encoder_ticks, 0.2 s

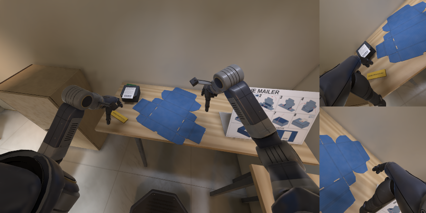R joints 27 60 -54 91 30 -97 34, 572 -148 218, -6 -7 -100, 100 2 -6, 96, tips 15 -12 123, 24 105 124, 6 106 125, -10 40 66, -21 39 60. L joints 74 45 -66 116 42 -91 10, 448 305 177, -4 5 -100, -100 9 4, 96, tips 15 12 123, 24 -105 124, 6 -106 125, -10 -40 66, -21 -39 60. Torso joints 626. Base. Camera 111 14 665, 65 11 -75, 16 -99 0
2352,2734,1433,3081,2394,949,2432,96,15,-12,123,24,105,124,6,106,125,-10,40,66,-21,39,60,2889,2564,1299,3364,2525,1013,2164,96,15,12,123,24,-105,124,6,-106,125,-10,-40,66,-21,-39,60,626,0,0,2048

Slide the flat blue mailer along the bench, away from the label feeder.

2399,2677,1372,3093,2365,981,2416,96,15,-12,123,23,106,124,6,106,125,-10,41,67,-21,39,60,2790,2606,1291,3253,2513,1074,2156,96,15,12,123,23,-106,124,6,-106,125,-10,-40,66,-21,-39,60,627,0,0,2048
